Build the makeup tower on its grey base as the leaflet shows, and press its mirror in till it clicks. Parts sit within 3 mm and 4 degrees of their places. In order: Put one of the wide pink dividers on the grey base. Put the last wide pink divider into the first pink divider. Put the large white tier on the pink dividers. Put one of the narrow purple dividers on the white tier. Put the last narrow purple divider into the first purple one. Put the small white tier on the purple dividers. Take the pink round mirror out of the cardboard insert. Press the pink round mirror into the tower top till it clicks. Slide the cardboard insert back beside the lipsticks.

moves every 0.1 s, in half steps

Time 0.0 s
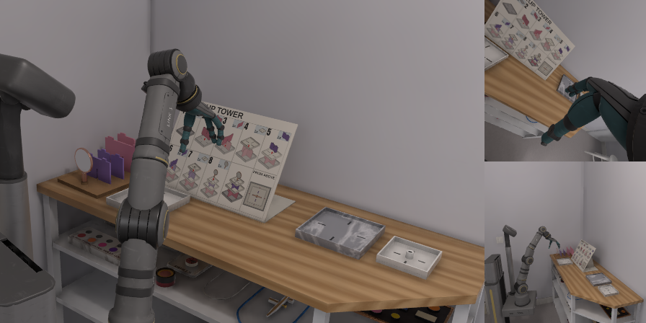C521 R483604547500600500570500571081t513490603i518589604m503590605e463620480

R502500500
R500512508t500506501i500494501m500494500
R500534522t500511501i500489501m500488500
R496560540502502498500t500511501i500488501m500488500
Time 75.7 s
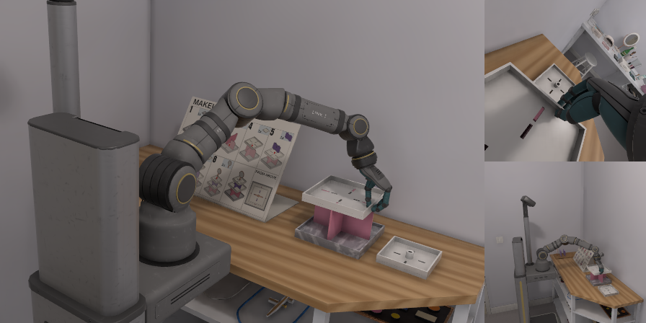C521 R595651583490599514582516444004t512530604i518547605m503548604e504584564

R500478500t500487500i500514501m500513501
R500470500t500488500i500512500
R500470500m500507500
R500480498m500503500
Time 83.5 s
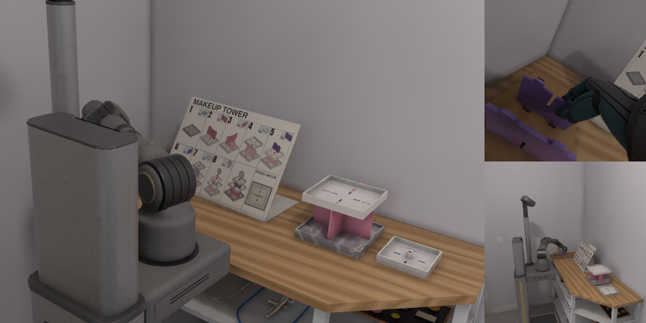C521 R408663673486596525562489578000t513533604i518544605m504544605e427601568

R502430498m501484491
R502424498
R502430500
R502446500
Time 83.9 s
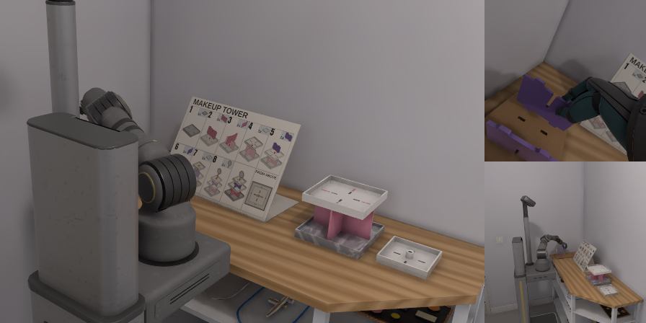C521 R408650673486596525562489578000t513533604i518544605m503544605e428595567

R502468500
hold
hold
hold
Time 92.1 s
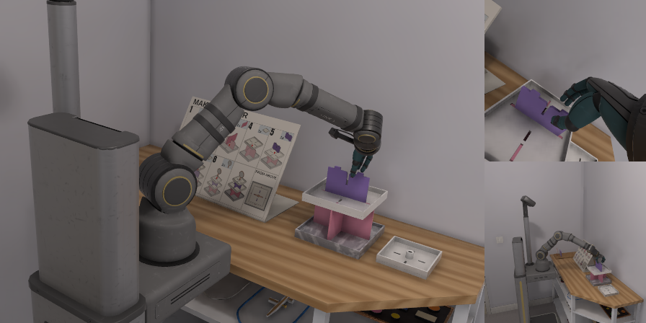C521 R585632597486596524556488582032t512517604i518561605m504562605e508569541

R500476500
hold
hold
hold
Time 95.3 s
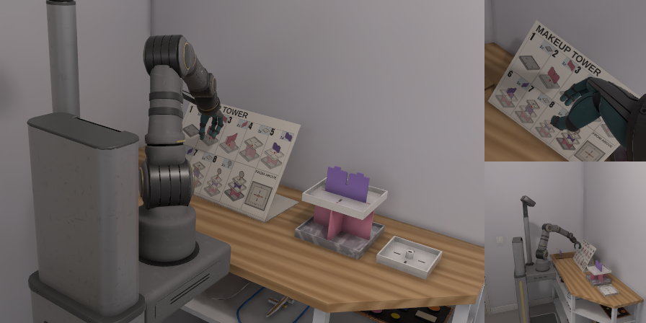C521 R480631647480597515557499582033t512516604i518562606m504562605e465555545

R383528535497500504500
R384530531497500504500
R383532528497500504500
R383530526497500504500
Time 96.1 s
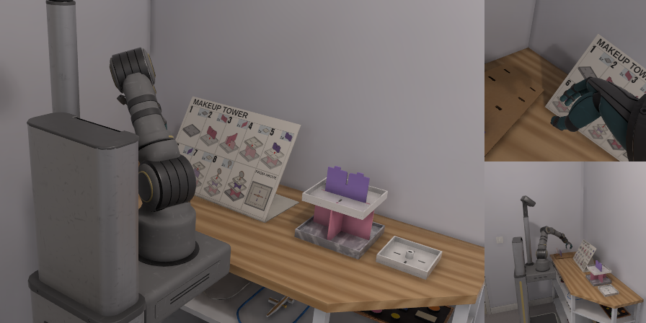C521 R436642657477597512558503581033t512516604i518562606m504562605e444567555

R382534520
R384534519497500504500
R384536519
R389536515497500504500
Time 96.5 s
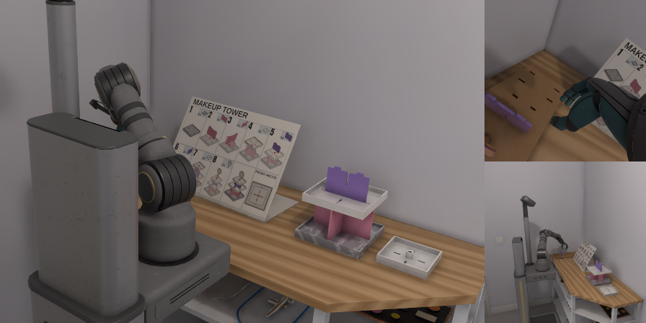C521 R415649660476597510558506581033t512516604i518562606m504562605e435577560

R398536513
R419532509
R444526506500500502500
R471516503
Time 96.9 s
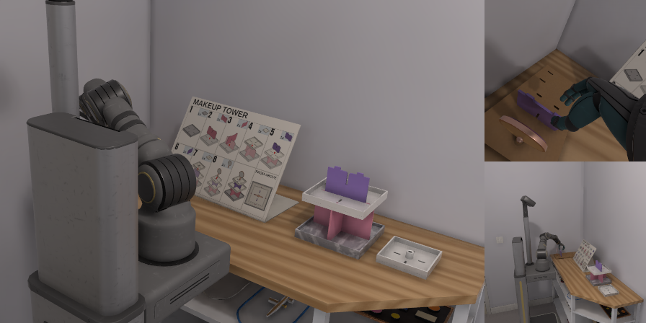C521 R401654662475596509558507581033t512516604i518562606m504562605e429588564

hold
hold
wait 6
R504498499
hold
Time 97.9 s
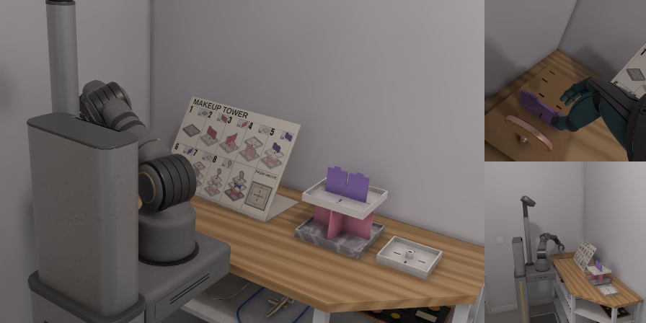C521 R400655662475596509558507581033t512516604i518562606m504562605e429589564

hold
hold
R502516500t500502501i500496500m500498501
R502534500t500504501i500494500m500496501
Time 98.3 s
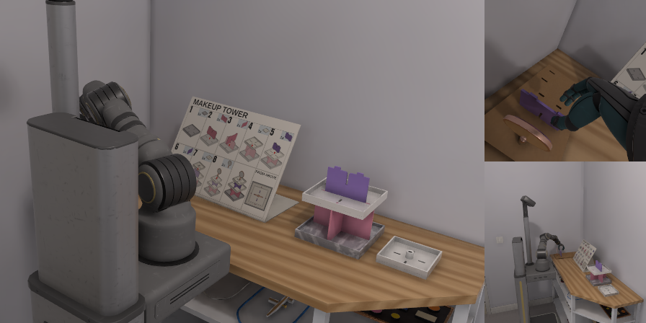C521 R400656662475596509558507581031t512517604i518560606m504561605e429589564

R502548498t500505500i500493499m500496500
R502548498t500505500i500493500m500494500
R502540498t500505500i500494500m500494500
R502530500t500504500i500495500
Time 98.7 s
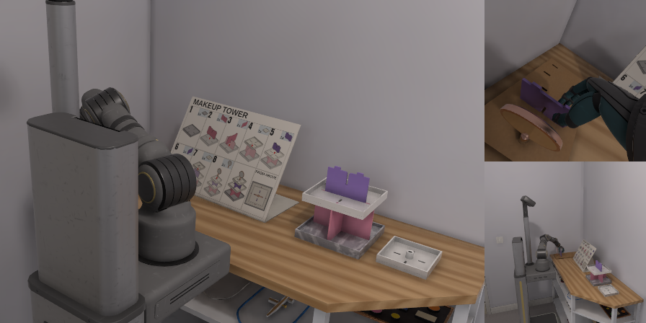C521 R400665662475596509558507581017t513523605i518552606m504554606e428593565

R502516500t500504500i500494500m500494500
Rt500505500i500494500m500494500
Rt500505500i500494500m500494500
Rt500505500i500494500m500494500
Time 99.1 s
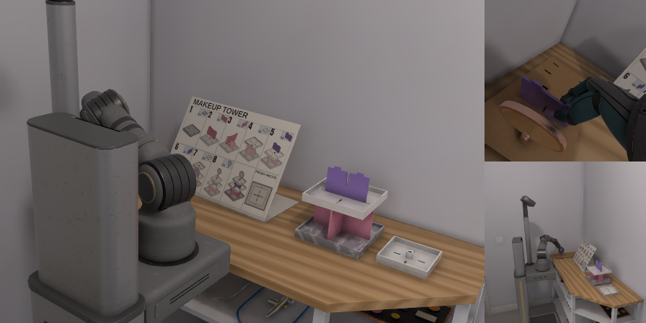C521 R400666662475596509558507581006t513528605i518545606m504548606e427594566

Rt500505500m500494500
Rt500502499i500498499m500497499
Rt502517494i499488495m500495497
Rt504532483i497478488m500491494
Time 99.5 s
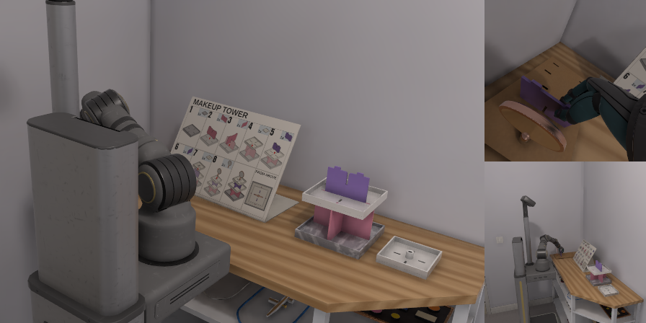C521 R400666662475596509558507581001t513530605i518543605m504544605e427594566

Rt507541472i496472481m500487491
R502496498i496473482
R502486498t507540473i496471482m501486492
R502472498i496471481
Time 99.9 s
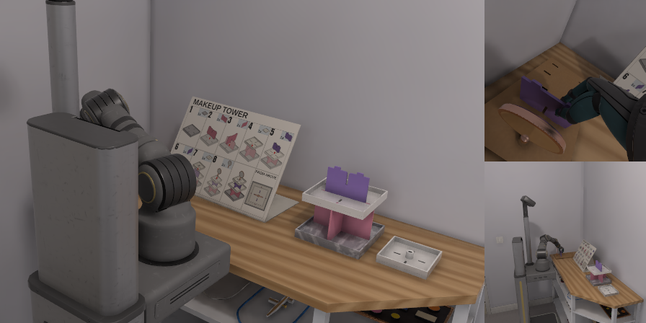C521 R400666662475596509558507581000t513532604i518543605m505544604e427594566

R502456500
R502442500
R502430500
R502424500
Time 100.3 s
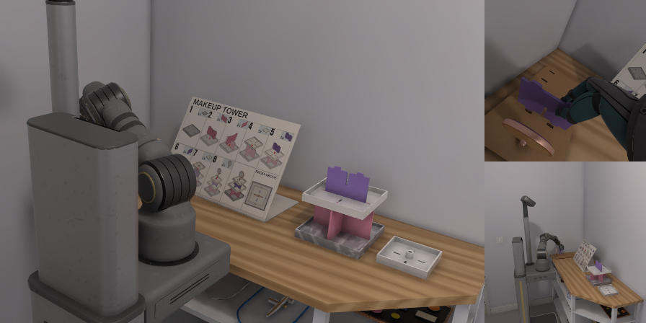C521 R400655662475596509558507581000t512532604i518543606m503544605e429590565

R502432498
R502446498
R502468498
hold
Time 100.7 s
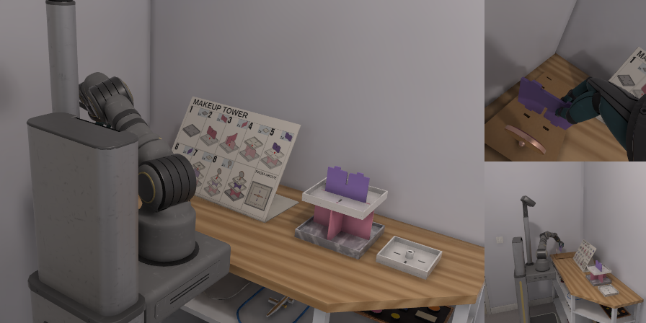C521 R400646662475596509558507581000t512532604i518543606m503544605e430586564

hold
hold
R522486492500506500500
R544470484500512500500
R574454473500520500500
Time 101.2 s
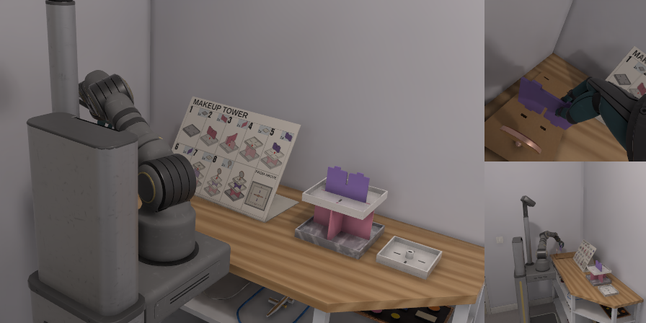C521 R403644661475596510560507580000t512532604i518543606m503544605e431583562

R592448467500524500500
R607448463500526498500
R611446462502526498500
R613448465500528498500
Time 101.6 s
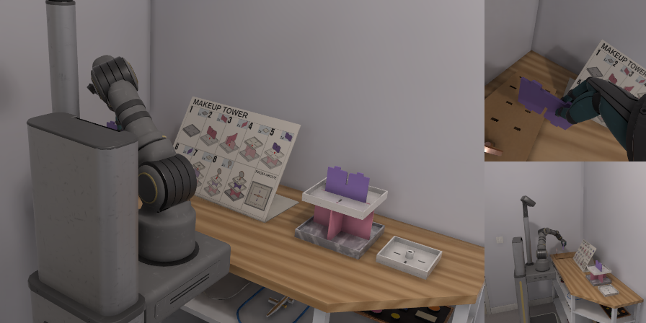C521 R420635655477596515571506570000t512532604i518543606m503544605e435571554

R613448465500528498500
R615450465499528496500i496470480
R615450465501528496500
R617452465500528498500
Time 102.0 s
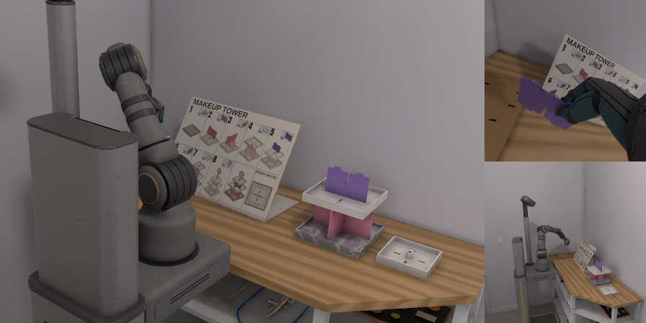C521 R441626649481597519582505556000t512532604i518542605m503543605e441563547

R615452465500528498500
R617454465498528498500e532476471
R615456465498528498500
R615456465500526498500
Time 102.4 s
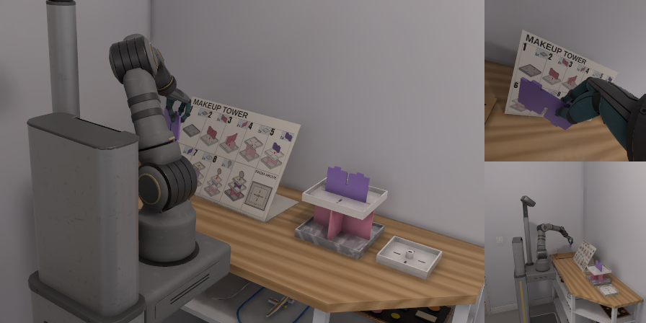C521 R461618642486597521591504541000t512532604i518542605m503543605e448558542

R617456465500526498500
R619458464500528498500
R617460463500528498500
R617462461500528498500
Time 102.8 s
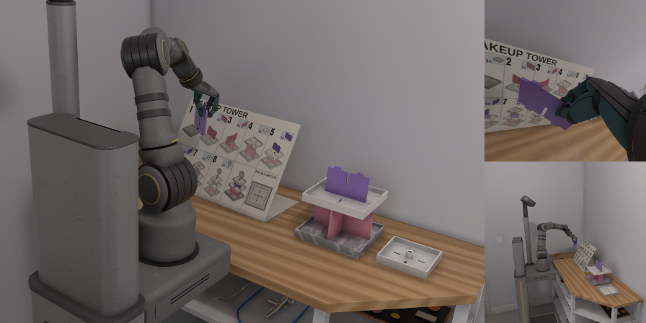C521 R482611636490597524597503525000t512532604i518542605m503543605e455555538

R615464461501528496500
R617466461501528496500
R615466461501528496500
R618468459502528498500
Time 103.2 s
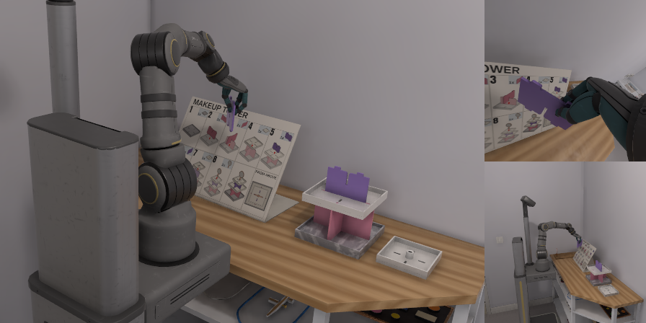C521 R503604629496597526600501508000t512532604i518542605m503543605e460553536

R616470457502526498500
R618474455502526498500
R617476455502528498500e504504519
R617480453500528498500
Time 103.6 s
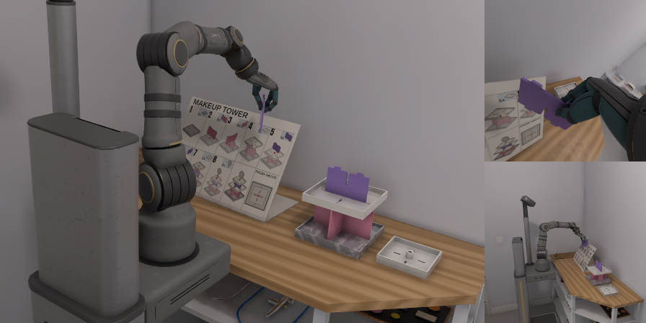C521 R524600621501596527600501492000t512532604i518542605m503543605e463553537

R615482453501528496500
R617488451501526496500
R618492449503528496500
R616498447503528496500
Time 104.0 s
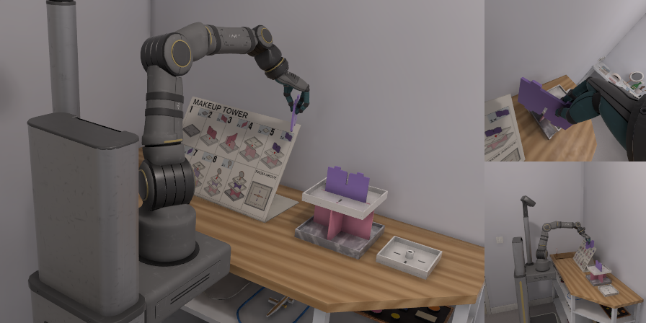C521 R545597612508596527597499475000t512532604i518542605m503543605e465555544

R614506445503528496500
R611516444503526496500
R609528443503526496500t507539474i496469479
R598548447501526496500
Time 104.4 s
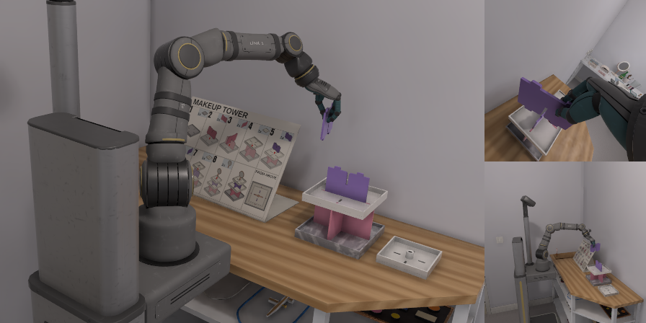C521 R565600602514595527591498459000t512532604i518542605m503543605e471558551

R587566451501528496500
R560578465500524498500
R537580477500520498500
R516570489500514498500
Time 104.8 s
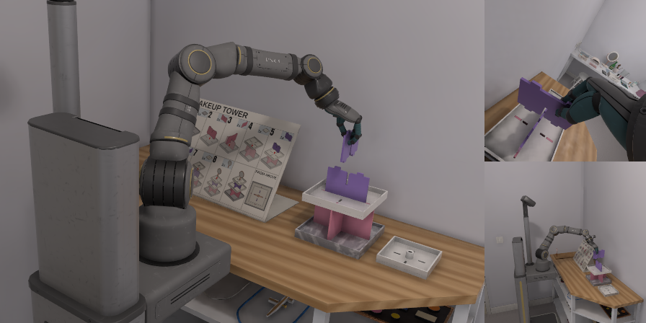C521 R577612595519595524584497446000t512532604i518542605m503543605e476564558

R505554495
R500530498
R500512500
hold
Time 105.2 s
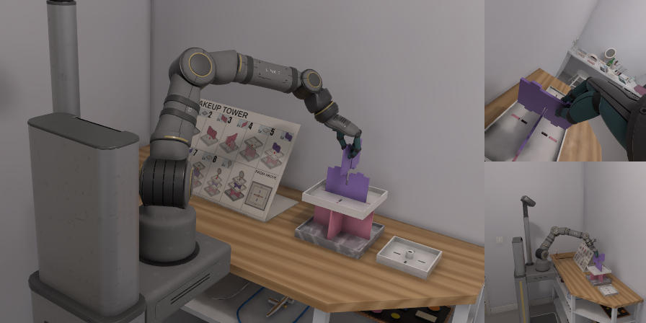C521 R578620595520595524582497443000t512532604i518542605m503543605e476566561

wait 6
R500500500
hold
hold
R498508500500502500500
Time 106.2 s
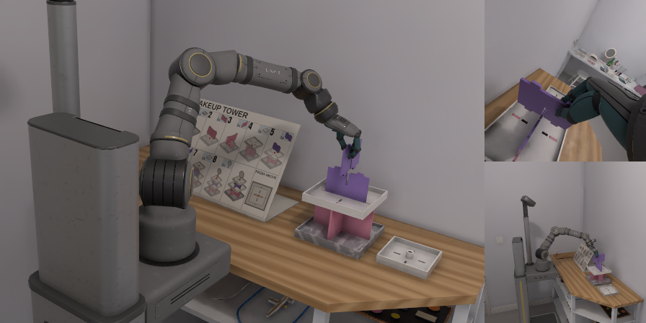C521 R578620595520595524582497443000t512532604i518542605m503543605e476566561

R496516499500504500500
R496526499
R500530500
R500538500
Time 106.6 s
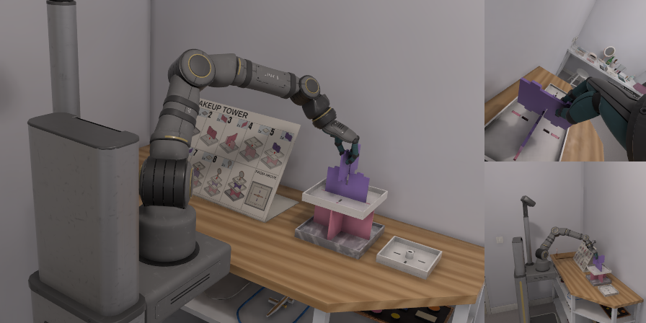C521 R577625595521595523581497441000t512532604i518542605m503543605e476567562

R500544498
R500542500
R500536498
R502534500
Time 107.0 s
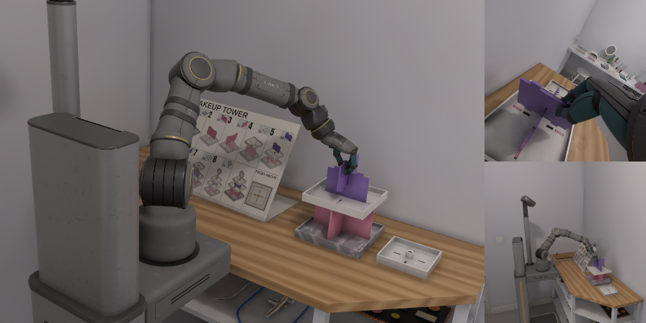C521 R577632595521595523581497441000t512532604i518542605m503543605e476569564

R502536498
R502534500
R500526500
R500518500
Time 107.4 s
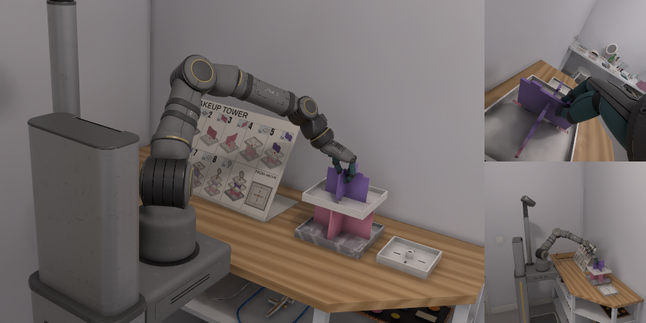C521 R577638595521595523581497441000t512532604i518542605m503543605e477571566

R500514498
hold
R500508498
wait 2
Rt506539474i497469478m501487492
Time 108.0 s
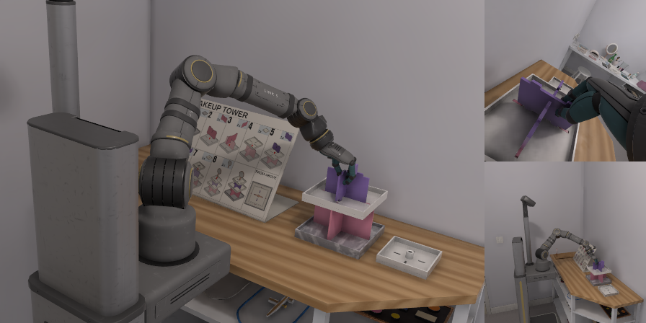C521 R577638595521595524581497441000t512532604i518542605m503543605e477571567

hold
hold
R502502500m500489494
R502496500
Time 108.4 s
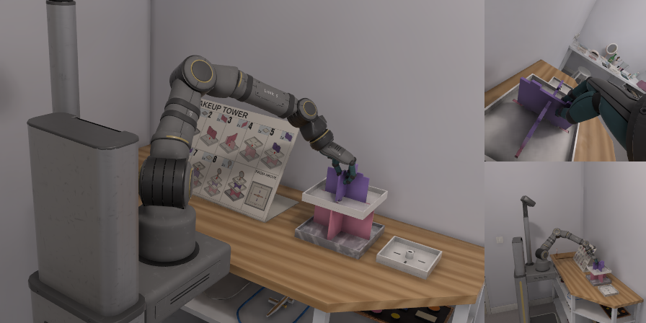C521 R577638595521595523581497441000t512532604i518542605m504543605e477571567

Rm500488493
R502498500500498500500m503485491
R502500500
R502502500m500487493
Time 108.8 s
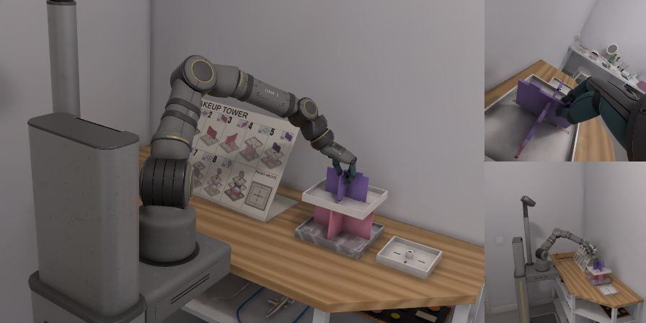C521 R578638595521595523581497442000t511532604i517542605m505544605e477571567

R504502501500498500500
R506502499
R506502499500496500500
R504504501
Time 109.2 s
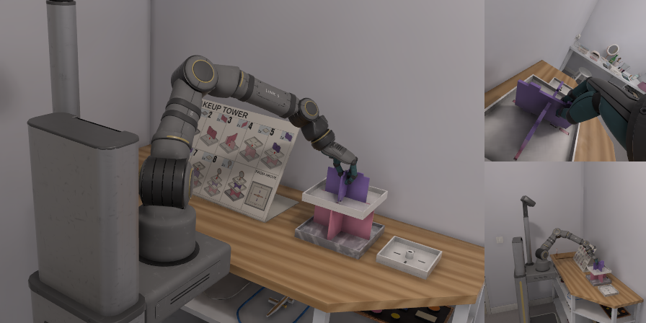C521 R578638595521595524582496443000t511532604i517542605m504544605e477571566

R498504500500500500500
R494506497500504500500
hold
R496508499
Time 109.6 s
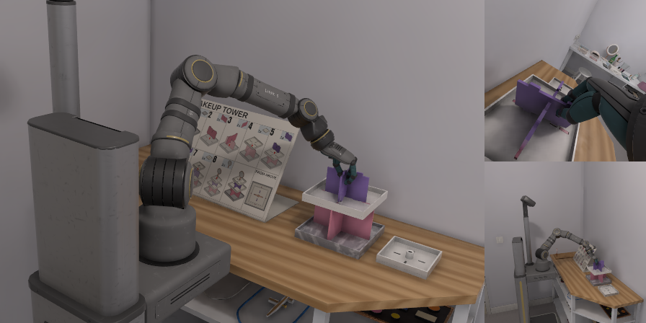C521 R578638595521595524581496442000t511532604i517542605m504544606e477571567

hold
R500508500
hold
Rt508539474m500486492
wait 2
R498502500500508502500
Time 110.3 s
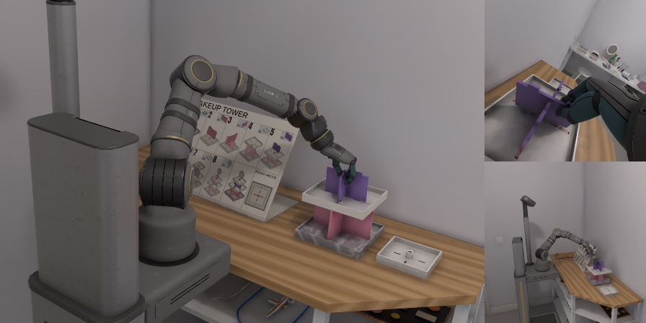C521 R578638595521595524581496442000t511532604i517542605m504544605e477571567

R498498500500516502500
R498498502500518502500
R498498502500514500500
R498500502
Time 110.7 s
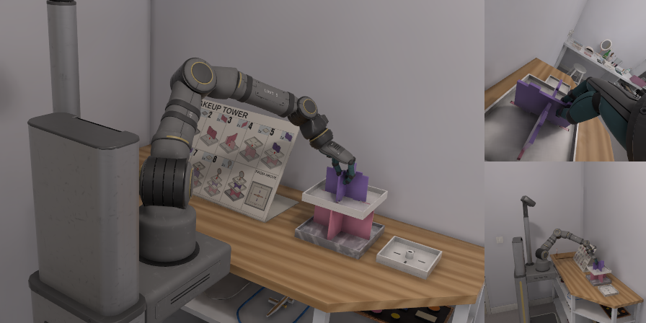C521 R577638595522595521576497435000t511532604i517542605m504544606e477573568

R500502500500504500500
R500502500500508500500
R498502500500512500500t509539474
R496504499500512500500
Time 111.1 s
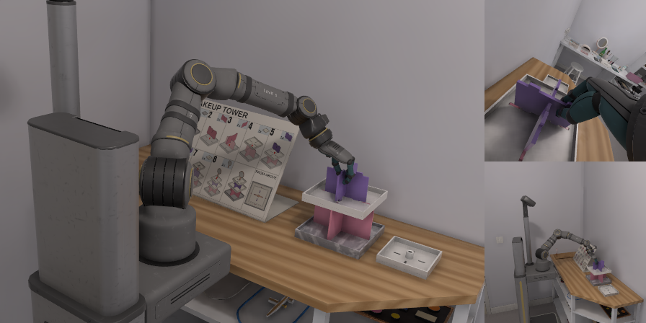C521 R577638595524595520573496431000t511532604i517542605m504544606e476575570

hold
R502506500500496500500
R506506501500488500500
R504506501500488502500
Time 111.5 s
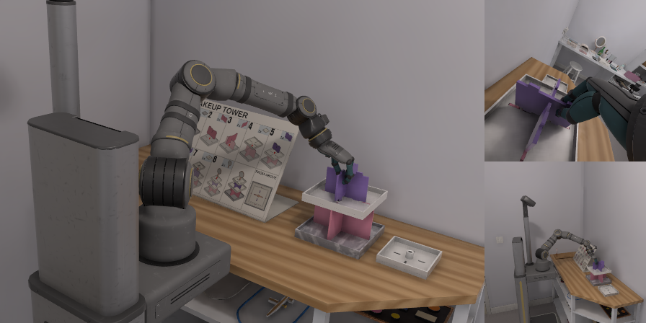C521 R577638595524595520573496432000t512532604i518542605m504544605e476575570

R502508498
hold
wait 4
R502504500500498500500
R502500500
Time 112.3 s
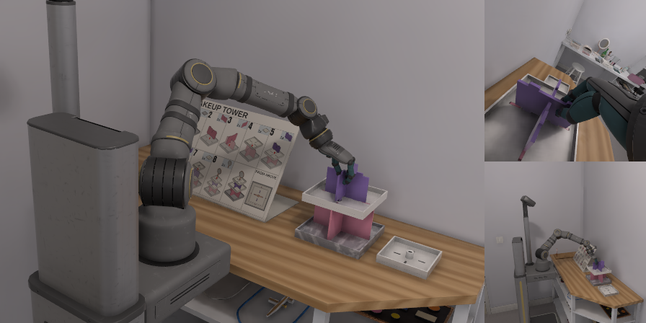C521 R577638595523595521575497434000t512532604i517542605m504544605e477574569

hold
R502500500500498500500
R502500500500496500500
R502502500
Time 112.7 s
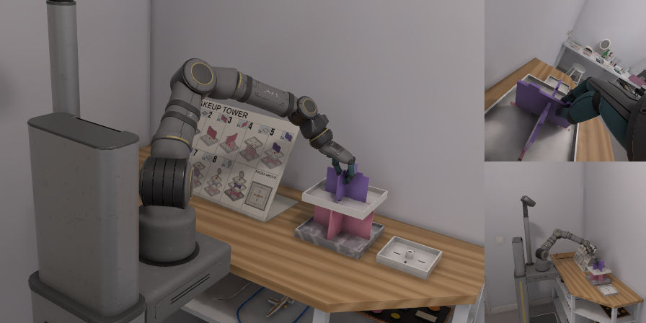C521 R577638595523595521576496435000t512532604i517542605m504544605e477574569

hold
hold
hold
R502502498
R502502498500498500500t510539474m500486491
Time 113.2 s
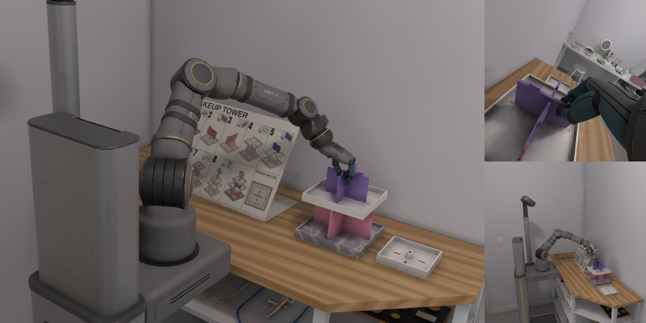C521 R577638595522595521576496435000t512532604i517542605m504544605e477573569

hold
R502502500
hold
R502504500
hold
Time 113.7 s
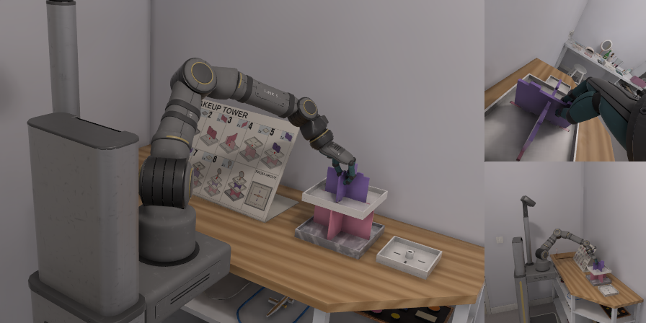C521 R577638595522595522577496436000t512532604i517542605m504544605e477573568

R502506502500502500500
R502506502
hold
hold
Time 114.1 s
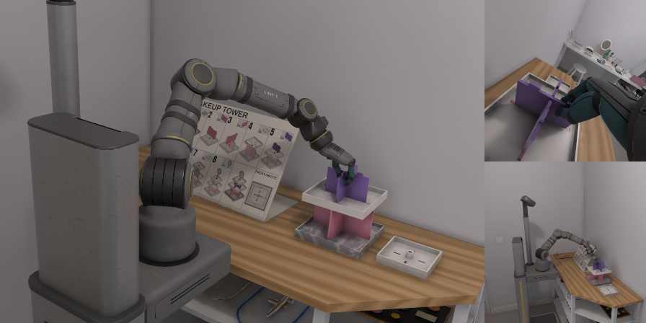C521 R578639595522595521576496435000t512532604i517542605m504544605e477574569

hold
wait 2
R500502500t505522490i498483491m500493496
R500506500t500499500i500499500m500499500
Ri500501500m500501500
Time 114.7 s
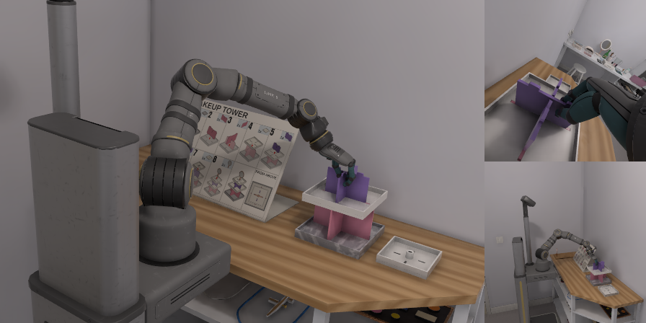C521 R577640595523595521576496435000t512531604i518543606m504545605e477574569

Rt500499500i499501500m500501500
Rt500499499i499502499m500502499
R500500500t500498500i500504500m500503500
R500490500t501493500i500515500m500509500
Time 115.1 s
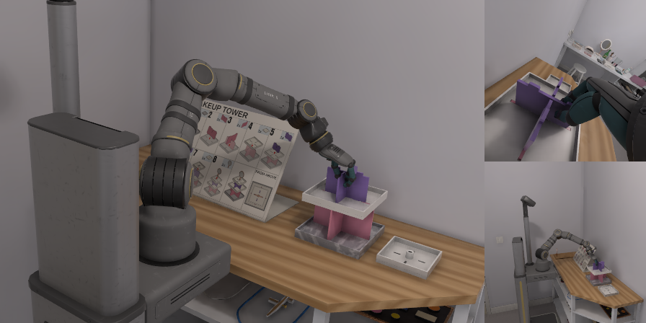C521 R577640595523595521576496435004t512528604i517543606m504547605e477574569

R500476500t501487500i501523498m500513500
R502460498i500522497m499514500
R502454498t500493500i500510499
R502456498i500501500
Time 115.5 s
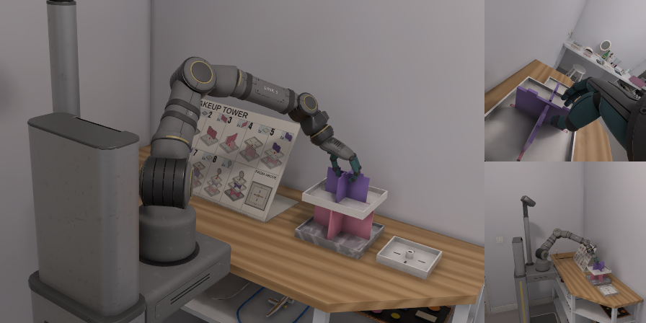C521 R577635595523595522576496435034t513516604i517565604m504561605e476572567

R500462500i500497501
R502476500
hold
hold
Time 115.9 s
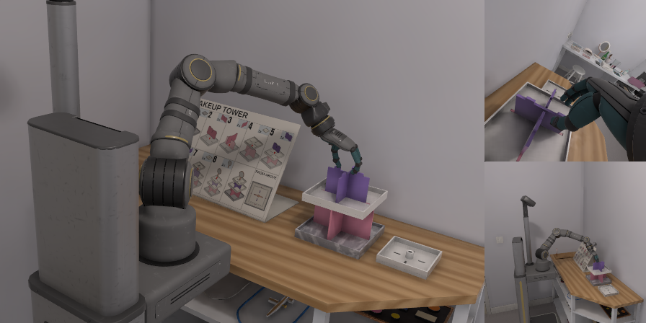C521 R577629595523595521576496435035t513516604i517563605m503563605e476571566

hold
hold
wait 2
R500482498
R500466500
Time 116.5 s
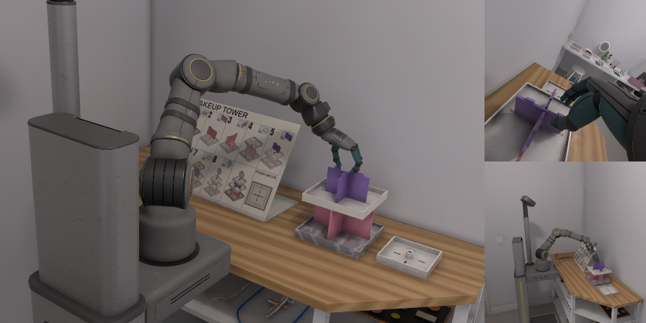C521 R578628595523595521576496435035t513516604i517563605m503563605e476571566

R500456500
R500462500
hold
R502490498
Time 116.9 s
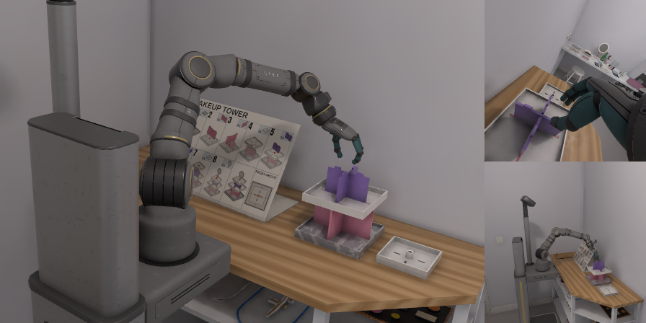C521 R577622595523595521576496435035t513516604i517563605m503563605e476569564

hold
hold
hold
B500499500
B499492500
